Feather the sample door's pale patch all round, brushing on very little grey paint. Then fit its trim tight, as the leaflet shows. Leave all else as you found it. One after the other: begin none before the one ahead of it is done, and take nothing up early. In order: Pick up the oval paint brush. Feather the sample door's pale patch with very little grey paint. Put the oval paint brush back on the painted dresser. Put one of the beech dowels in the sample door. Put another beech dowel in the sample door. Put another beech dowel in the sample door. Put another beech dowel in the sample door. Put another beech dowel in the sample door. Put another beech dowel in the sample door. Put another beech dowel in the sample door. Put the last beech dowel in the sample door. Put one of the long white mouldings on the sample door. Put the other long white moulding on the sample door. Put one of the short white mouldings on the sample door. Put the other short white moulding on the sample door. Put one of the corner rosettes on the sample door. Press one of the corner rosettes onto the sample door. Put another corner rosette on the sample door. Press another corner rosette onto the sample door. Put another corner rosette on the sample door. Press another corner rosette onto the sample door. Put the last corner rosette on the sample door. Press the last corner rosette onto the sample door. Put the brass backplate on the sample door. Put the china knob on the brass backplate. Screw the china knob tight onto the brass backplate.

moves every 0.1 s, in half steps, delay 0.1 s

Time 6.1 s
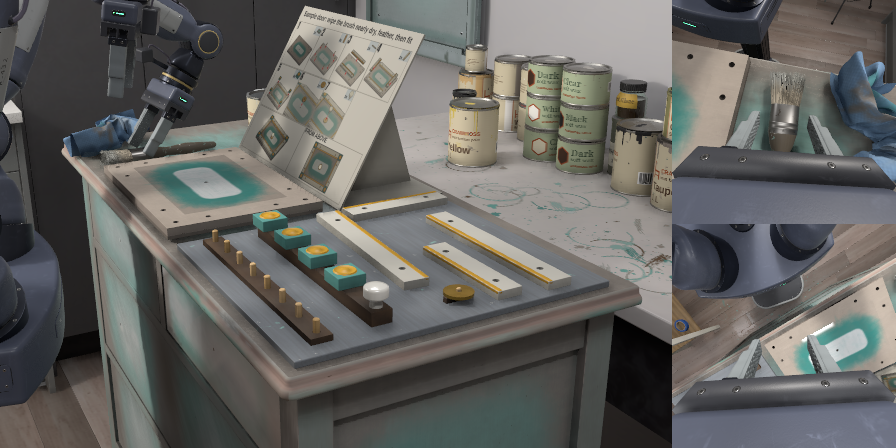C521 R419575580480598500502500600047e410518505 L407622664451581469446500584064e380530648

R467518561503524515500 L499504498502498499460
R468520562503524515500 L499492498499500498460
R468520562505524516500 L500478497
R470520564506524515500 L502462499504500495460
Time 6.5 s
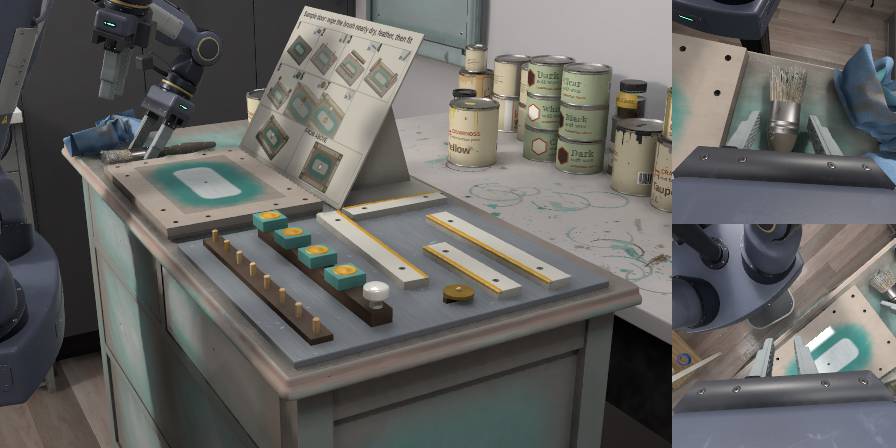C521 R413579593470595505519501598027e414520515 L407622664452582468445500584054e379530648

R471518563506524515500 L503448500511502485460
R471520563506524515500 L509434506517502475490
R471520563508524514500 L516426515519502472490
R474522566508526514500 L528424524519502469490
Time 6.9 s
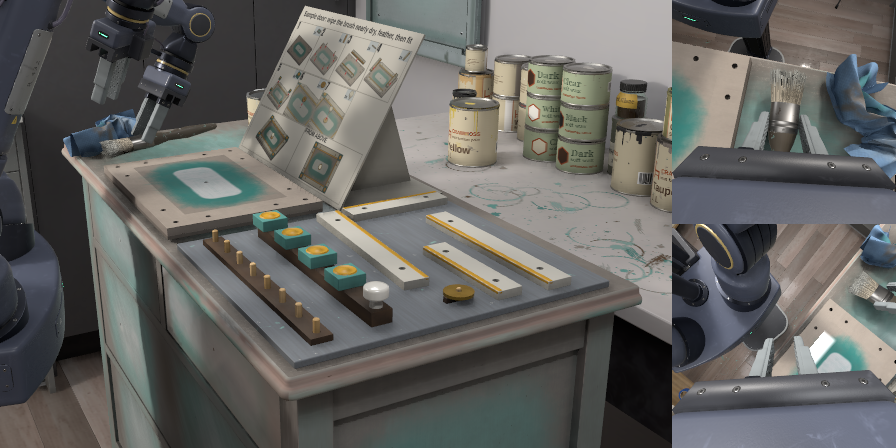C521 R407584607461591515536500593027e416522523 L409611665462590476446500584040e368523642

R475522565508526514500 L536430536519504469500
R476522566509524513500 L543436543519504469500
R479520567509524513500 L550442548521502468500
R478520565511524512500 L555452549518502467500
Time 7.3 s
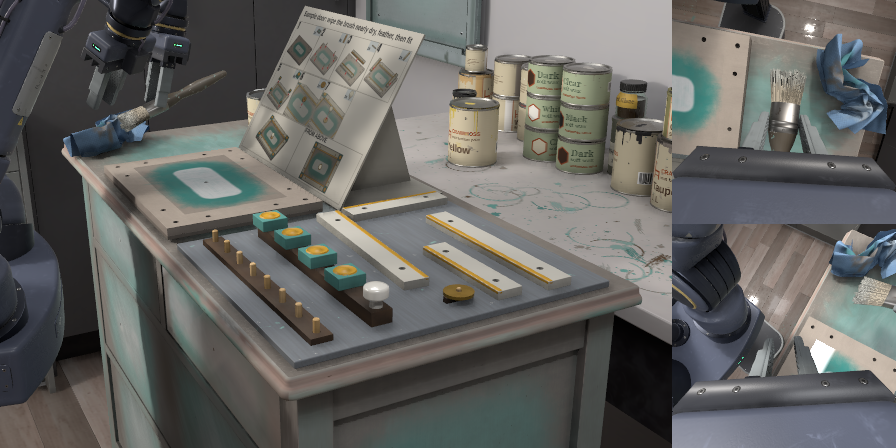C521 R401589622456586527552500585027e417525530 L417597674484598490448500585040e361521639

R478522565511524512500 L560458553518504467500
R479524567511524512500 L564462555520504466500
R484522566512524513500e511520532 L569468554521502468500
R484522566514524512500e511520532 L573474553520502466500
